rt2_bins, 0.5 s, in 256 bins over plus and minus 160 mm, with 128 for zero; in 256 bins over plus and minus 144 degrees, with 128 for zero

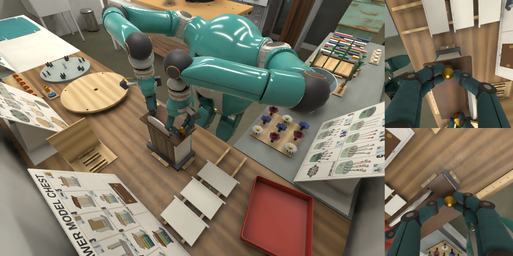R 454 -8 209, 0 1 -100, -58 -81 -1, 16, tips 0 -17 145, 12 16 147, -12 16 147. L 452 139 209, 0 0 -100, 98 -22 0, 16, tips 0 17 145, 12 -16 147, -12 -16 146. Base. Camera 728 418 668, -50 -42 -76, -66 75 1

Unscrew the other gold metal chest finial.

0 126 128 128 127 128 185 252 128 128 128 128 128 128 128 128 128 127 129 129 128 128 185 252 128 128 128 128 128 128 128 128 128 128 128 128
